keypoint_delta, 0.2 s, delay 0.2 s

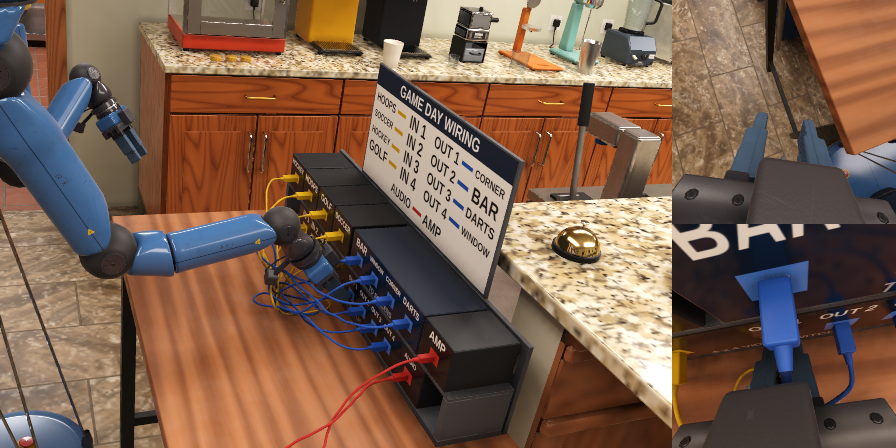R 121 805 1303, 62 75 25, 36 1 -93, 14. L -410 749 1764, 61 79 -7, -12 0 -99, 34. Base. Camera 1662, 6 44 89, 99 -14 0

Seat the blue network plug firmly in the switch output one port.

R501503500493500513503501487 L501500500501501501501501501 B500500500
